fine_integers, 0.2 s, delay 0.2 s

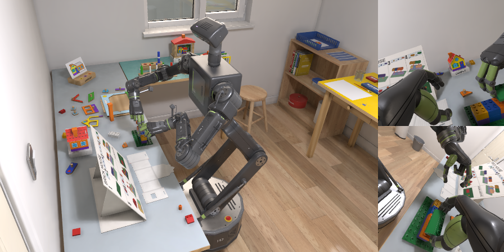R 370 -204 86, 2 3 -100, 6 100 4, 58, tips 15 11 124, 24 85 125, 7 84 125, -10 42 56, -22 42 51. L 374 -42 115, 45 -36 -82, -89 -9 -45, 54, tips 15 -12 124, 23 -81 126, 7 -81 125, -10 -40 66, -21 -39 59. Base. Camera 674 1317 1109, -31 -77 -56, -93 35 3
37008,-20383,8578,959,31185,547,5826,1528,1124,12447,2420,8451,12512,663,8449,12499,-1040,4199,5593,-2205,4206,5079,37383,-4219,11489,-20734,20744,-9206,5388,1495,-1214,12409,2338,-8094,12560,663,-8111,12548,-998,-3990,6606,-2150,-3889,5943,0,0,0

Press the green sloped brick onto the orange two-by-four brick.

36957,-20291,7839,432,31442,598,4330,1595,3240,12148,2349,7435,12437,629,7407,12315,-1015,4185,5620,-2150,4164,5103,37370,-4228,11496,-20722,20743,-9222,5403,1556,-1214,12397,2337,-8163,12514,661,-8201,12505,-1002,-3980,6606,-2070,-3898,5874,1,3,-1
